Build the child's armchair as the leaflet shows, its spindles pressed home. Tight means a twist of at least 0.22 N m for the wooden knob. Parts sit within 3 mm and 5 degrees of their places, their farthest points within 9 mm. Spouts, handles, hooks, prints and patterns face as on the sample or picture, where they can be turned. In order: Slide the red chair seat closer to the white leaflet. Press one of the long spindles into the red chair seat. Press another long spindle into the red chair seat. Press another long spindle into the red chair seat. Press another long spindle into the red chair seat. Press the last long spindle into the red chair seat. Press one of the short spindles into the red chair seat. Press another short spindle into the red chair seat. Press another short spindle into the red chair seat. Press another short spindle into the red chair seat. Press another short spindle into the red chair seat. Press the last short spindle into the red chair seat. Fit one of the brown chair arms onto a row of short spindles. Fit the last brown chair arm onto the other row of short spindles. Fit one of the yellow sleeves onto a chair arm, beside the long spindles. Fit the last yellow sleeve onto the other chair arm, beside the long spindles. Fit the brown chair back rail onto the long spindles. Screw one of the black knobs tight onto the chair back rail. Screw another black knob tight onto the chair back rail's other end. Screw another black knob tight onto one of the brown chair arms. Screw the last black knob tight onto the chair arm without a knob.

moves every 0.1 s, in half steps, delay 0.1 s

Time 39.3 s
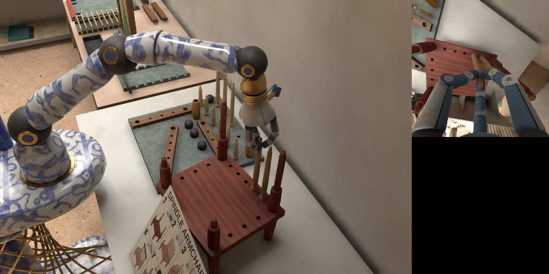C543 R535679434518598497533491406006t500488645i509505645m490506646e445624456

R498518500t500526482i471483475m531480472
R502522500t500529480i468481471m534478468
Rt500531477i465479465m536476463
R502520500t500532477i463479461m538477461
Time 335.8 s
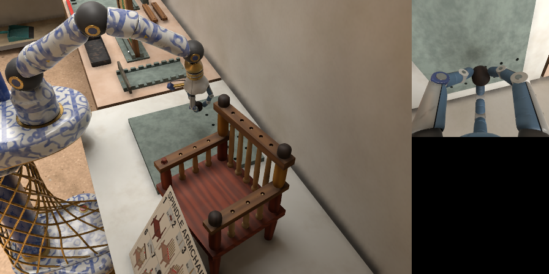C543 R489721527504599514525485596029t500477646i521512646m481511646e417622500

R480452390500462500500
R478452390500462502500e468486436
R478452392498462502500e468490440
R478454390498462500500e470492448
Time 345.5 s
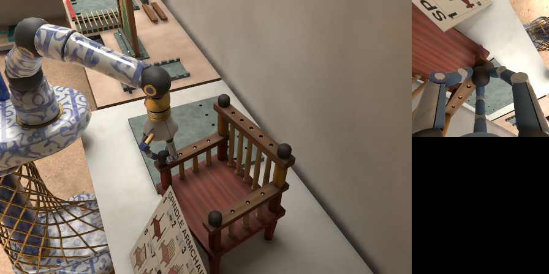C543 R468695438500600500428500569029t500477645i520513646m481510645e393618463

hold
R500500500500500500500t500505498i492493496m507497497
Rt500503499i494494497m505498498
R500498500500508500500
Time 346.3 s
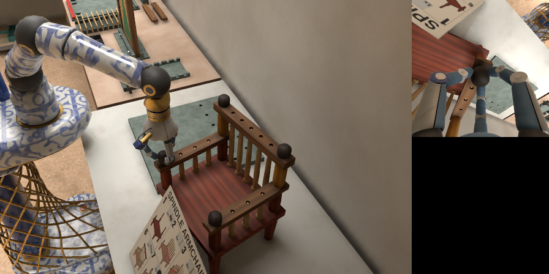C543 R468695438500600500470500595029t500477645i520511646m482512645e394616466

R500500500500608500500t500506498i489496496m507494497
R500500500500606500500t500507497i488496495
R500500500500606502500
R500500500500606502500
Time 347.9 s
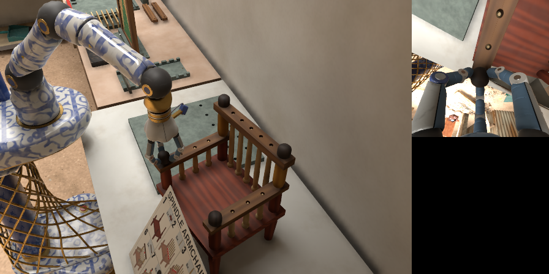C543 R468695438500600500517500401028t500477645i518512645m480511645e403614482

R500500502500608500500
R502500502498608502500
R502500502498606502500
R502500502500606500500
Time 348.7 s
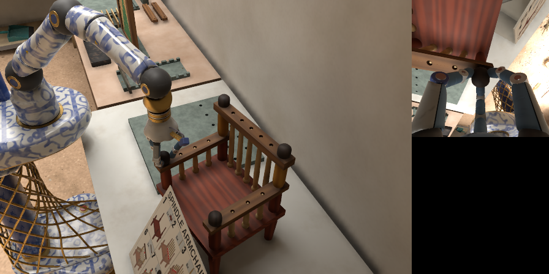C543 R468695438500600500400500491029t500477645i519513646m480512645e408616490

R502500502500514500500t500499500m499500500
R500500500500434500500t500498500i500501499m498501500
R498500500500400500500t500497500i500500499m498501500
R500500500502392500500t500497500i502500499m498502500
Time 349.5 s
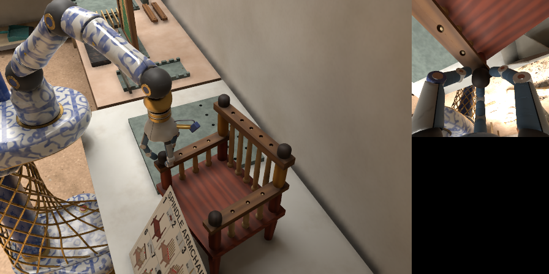C543 R468696438500600500474500403039t500473646i524515646m476514646e405614485

R500500500502394500500m498501501
R500500500500392498500t500498501
R498498500500392498500i501500501
R498498500502394500500
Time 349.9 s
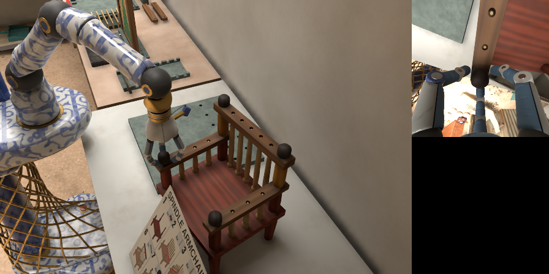C543 R468695438500600500545500411043t500470647i526515646m474515647e402614481

R500500500502394500500e488500475
R500500500500392500500
R500500500500392498500
R500500500502394500500
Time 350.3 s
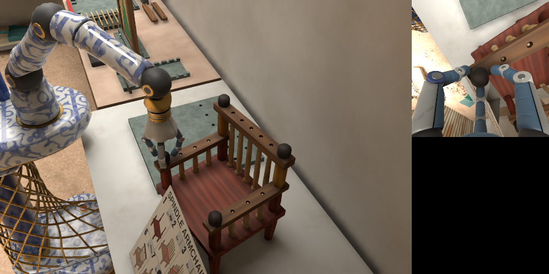C543 R468696438500600500596500473044t500470647i526515647m474515647e400614477

R500500500502394500500
R500500500500392498500
R500500500500392498500
R500498500500394500500
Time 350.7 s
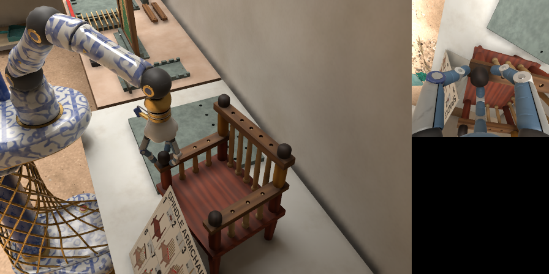C543 R468696438500600500585500552044t500470647i526515647m474515647e398615473

R500500500500394500500
R500500500502392498500t500503500i498499500m502499500
R500498500502392498500t500504499i495497499m504497499e488508475
R500498500500392500500t500502500i498499500m502499500
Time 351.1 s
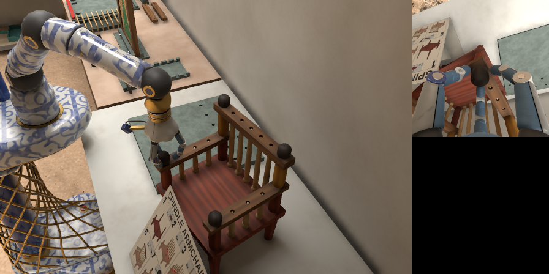C543 R468695438500600500519500598040t500472646i524514647m476514646e395616468

R500500500500394500500
R500500502500394498500t500502500i498499500m502499500
R498500500500392498500t500505500i496497500m504498500
R498500500500400498500i496497500m504498500
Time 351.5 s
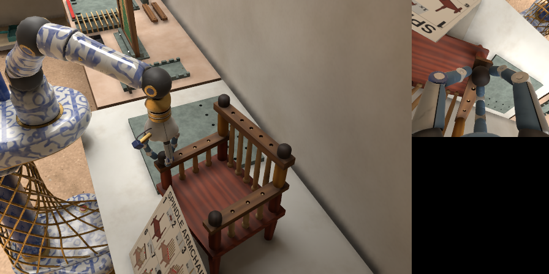C543 R468695438500600500441500580034t500475646i522513647m478513646e393617464

R500500500502438500500t500505500i498499500m504498500
Rt500499500i500500499m504498500
R502500500500498500500t500502499i496498498m503498499
Rt500506498i491494497m507496497
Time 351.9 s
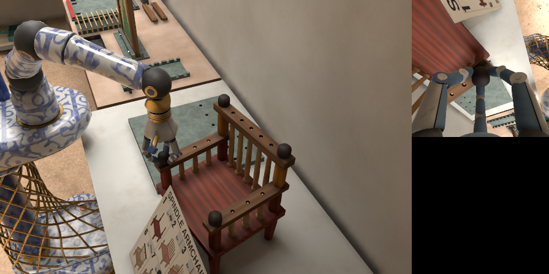C543 R468696438499600500421499561031t500476647i521513647m481511647e393618463

R500500500500508500500t500505498i492495497m505497497
R500500500500546500500t500505498i492495497m506496497
R500500500498588500500t500506497i490495496m507495496
R500500500498606502500t500507497i489494495m508494496e507494515
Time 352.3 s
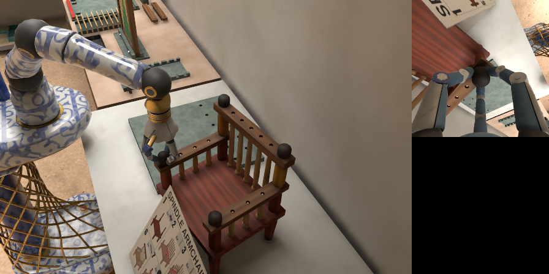C543 R468696438500600500447500585029t500478646i521512647m481511646e394617465

R500500500500606502500t500508497i488494495m510494496
R500500500500606500500t500509496i487494494m510494495
R500498502500608500500i486493494m511493495
R500498502500608502500
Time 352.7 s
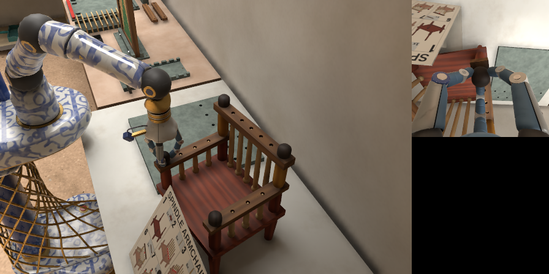C543 R468696438500600500526500597028t500478646i520511646m481510646e395616469

R500500502500608502500t500510496m511494495
R500500502498608502500i487494494
R500498502498608502500
R502498502500608500500
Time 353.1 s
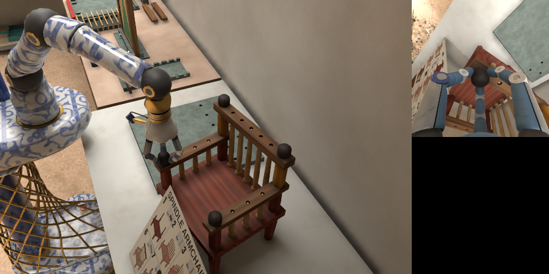C543 R468696438499600500589501546028t500477646i519511646m481510646e398615473

R500500502500606500500
R500500502500606500500
R502500502500608502500
R502500502500608502500
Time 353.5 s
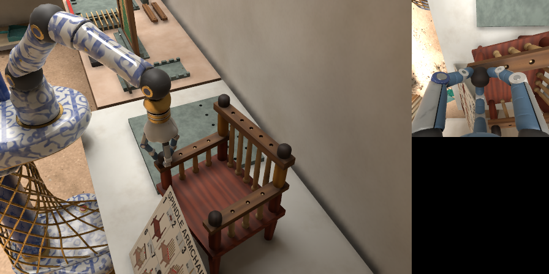C543 R468696438500600500594500465028t500477646i519511646m481510646e400614478

R502500502500608500500e507500513
R502500502498608500500i489493495m513496495
R502500502500606502500
R502500502500606502500
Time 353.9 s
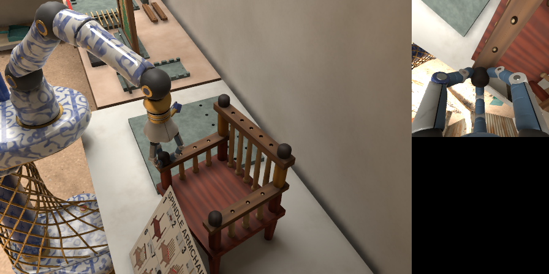C543 R468696438500600500538500408028t500478646i519512646m481511646e402614481

R502500502498608500500
R502500502498608500500
R502500502500608500500
R502500500500608500500
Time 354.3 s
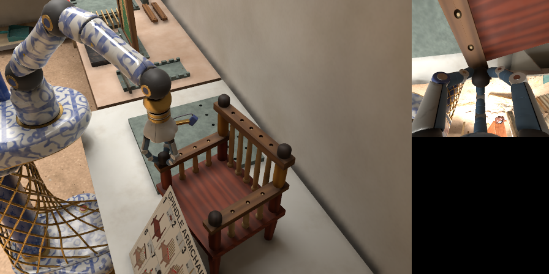C543 R468696438500600500457500410028t500478646i519512646m481511646e405614485

R502500500500606502500
R502500500500606502500i488492494m512493494
R502500500498608500500t500506498i490494496m509494496e509502513
R502500500498608500500t500502499i497498499m503498499
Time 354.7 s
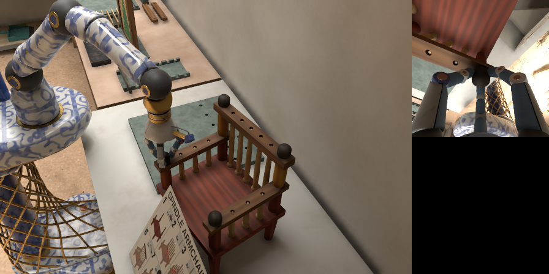C543 R468696438500600500405500470028t500479646i520512646m481512646e408615489

R502500500500592500500t500499500i501500500m499500500
R502500500500516500500t500499500i501500500m499501500
R500500500500438500500t500498500i501501500m498500500
R498500500500402500500t500497500m498501500
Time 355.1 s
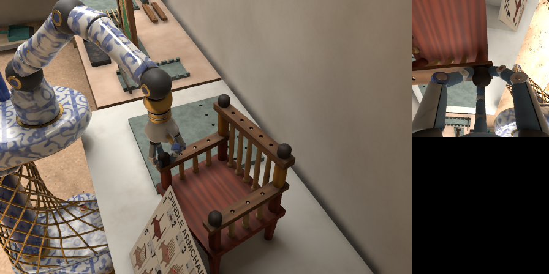C543 R468696438500600500401500485033t500477646i522513647m479513647e408616490

R498500500500396500500t500494500i504502499m495503500
R500500498500396500500t500494500i505502499
R500500498502396500500i504502500
R500500500502396500500
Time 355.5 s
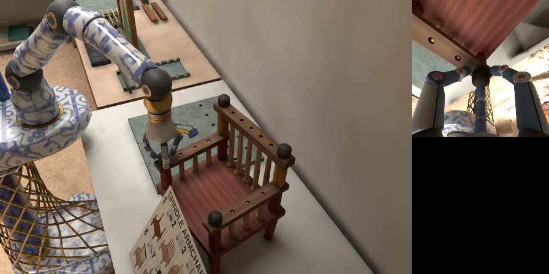C543 R468696438499600500443500418043t500470646i526515646m475515647e406615486

R500498500502396498500m499500500
R500498500502396498500
R498500500500396498500
R500500500500396500500
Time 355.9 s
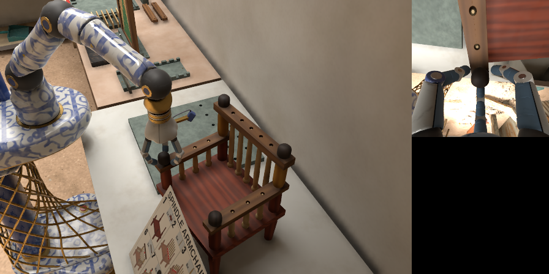C543 R468696438500600500519500402045t500470646i527516647m474515647e403614482

R500500500500396500500
R500500500502396500500e486500475
R498500500502396500500
R498500498502396498500
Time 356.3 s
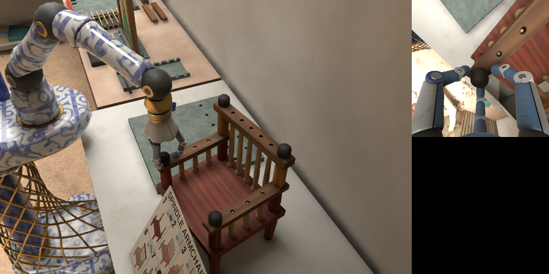C543 R468696438500600500584500446045t500470646i527516647m474515647e400614478

R500500500502396498500t500502501i498498500m502498500
R500500500500396500500t500501500i497498499m503498499
R500500500500396500500t500505498i492495497m508495497
R500500500500396498500t500501500i499499500m501499500
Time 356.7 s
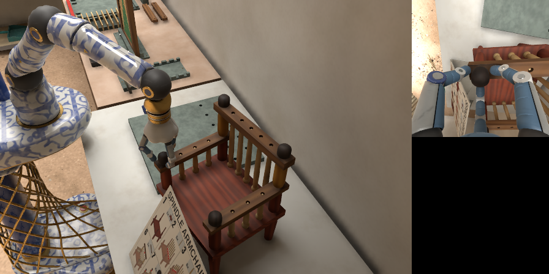C543 R468696438500600500597500523037t500472646i523513646m477513646e398615474

R500498500502396498500t500504499i496498499m504498499
R500498500500396500500t500506499i493496498m507496498
R500500500500404500500t500509497i490494496m511494496
R500500500500442500500i491494496
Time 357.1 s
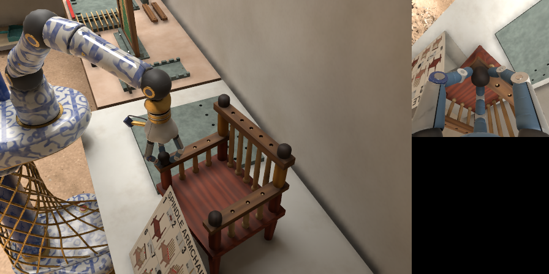C543 R468696438500600500553500585030t500476645i520512645m481510645e397615470

R500500500500480500500t500508497i491493496m509496496
Rt500504499i495495498m505498498
hold
R498500500500508500500t500506498i493494497m507497497
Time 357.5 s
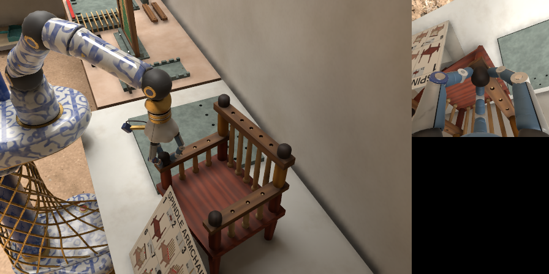C543 R468696438499600500545500589030t500476645i520512645m481510645e396616470

R498500500500544500500t500508497i490493496m510496496
R500500500500582500500t500508497
R500500500500598500500t500509497i488493495m511492495
R500500500500600500500t500511496i485493493m513491493
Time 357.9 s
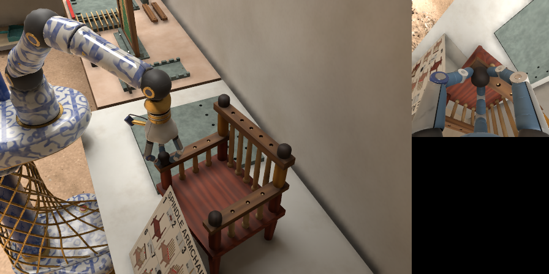C543 R468696438500600500584500555028t500477645i520510645m482512645e398615473

R500500500500600502500t500512495i483493492m514490492e507500513
R500500500500600502500
R500500500498602502500
R500500500498602502500m514490493
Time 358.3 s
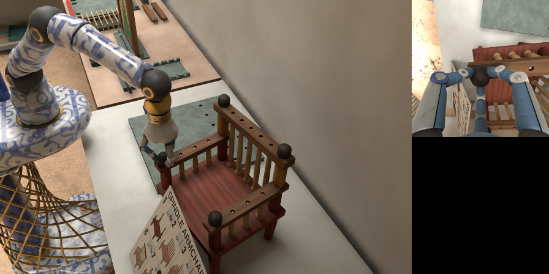C543 R468696438500600500598500480028t500477645i520510645m482511645e400614476

R500500500500600500500
R500500500500600500500
R500500500498600500500
R502500502498600502500
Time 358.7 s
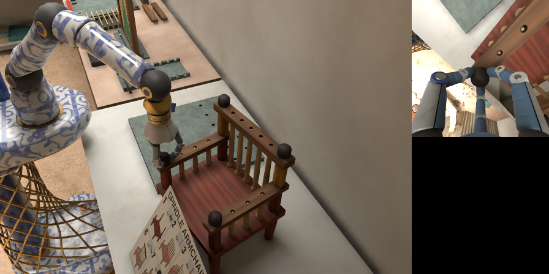C543 R468697438500600500556500417028t500477645i519510645m482511645e402614480

R502500502500600502500
R502500500500596500500
R502500500498572500500i485494493m515489492
R502500500500544500500
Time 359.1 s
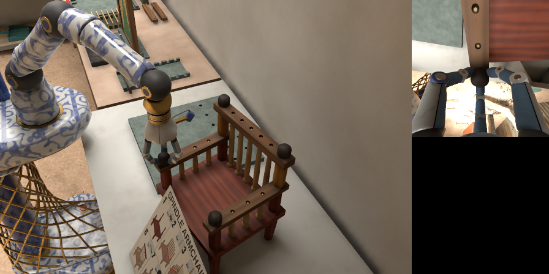C543 R468697438500600500488500401028t500477645i518511645m481511645e404615484

R502500500500532500500e498500498
R502500500500530500500
R502500500500528500500
R502500500500528500500
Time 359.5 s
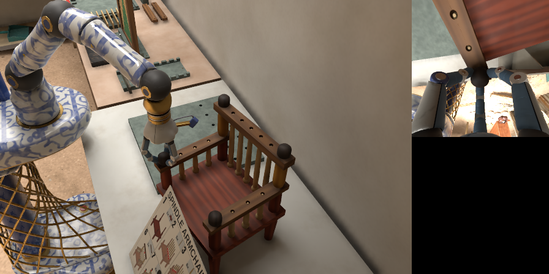C543 R468697438500600500468500405028t500477645i518511645m481510645e405615484

R502500500500530500500
R502500500500530500500
R502500500500528500500
R502500500498528500500
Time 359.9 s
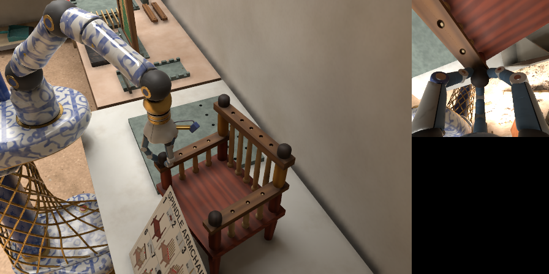C543 R468697438500600501447500415028t500477645i518511645m481510645e405615485

R502498500498530500500
R502498500500530500500
R502500500500530500500
R502500500500530500500
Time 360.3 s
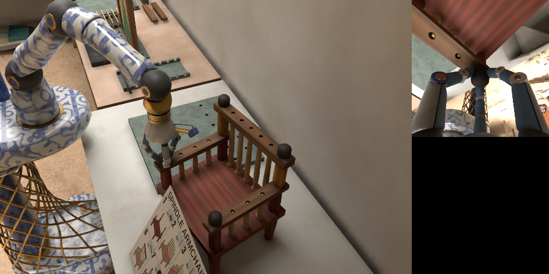C543 R468697438500600500429500430028t500477645i518511645m481511645e406615486

R502498500500528500500
R502498500500528500500
R502498500500530500500
R502498500498530500500
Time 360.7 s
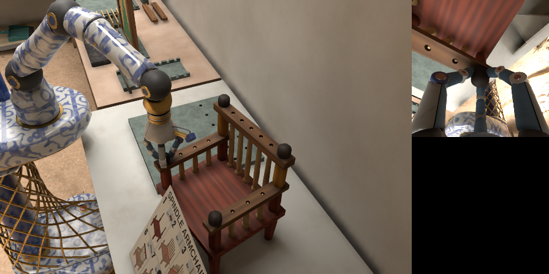C543 R468697438500600501415500448028t500478645i519510645m482512645e407615487

R502498500498530500500
R502498500500528500500i484496493m514486491
R502498500500522500500
R502498500500514500500i483498493m513484491
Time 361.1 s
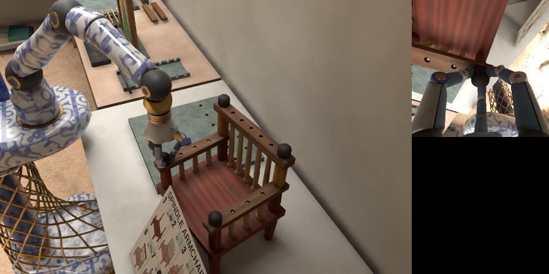C543 R468697438499600500406500466028t500478645i520509645m483514645e408616489

R502498500500510500500i482499493m512483491
R502498500500510500500
R500498500500510500500i482500493m512481491
R500500500500500500500
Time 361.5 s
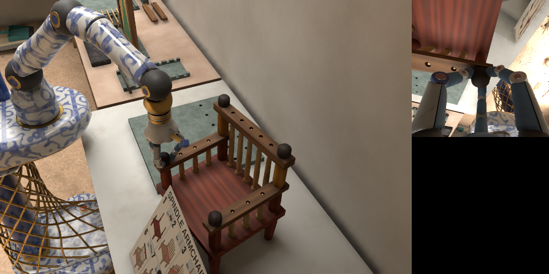C543 R468697438499600500404500473028t500478645i520509645m483514645e408616489

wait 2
Ri482500493m511481490
hold
Ri484498494m512483491
Rt500505498i492499498m506493497
R500498500t500499500i500499500m501500500
R500496500i501500500m499501500
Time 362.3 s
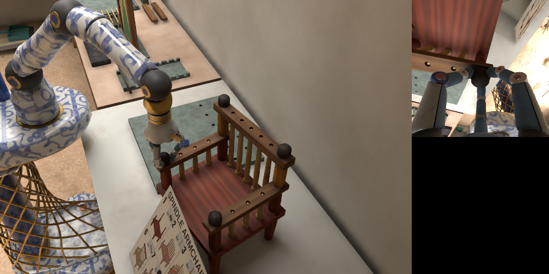C543 R468697438499600500404500471029t500478645i519511645m482514646e408616489

Rt500499500i501501500
R500492500t500498500i501501500m498500500
R500486500t500497500i502502500m498501500
R500474504t500494500i505503500m494502500
